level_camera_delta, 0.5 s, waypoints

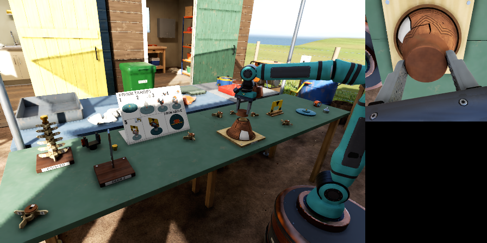R 370 422 1108, -1 100 -1, -72 0 70, 56. Base. Camera 599, 1 41 91, 100 -3 0

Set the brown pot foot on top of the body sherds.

R512522511500500499486 B500500500
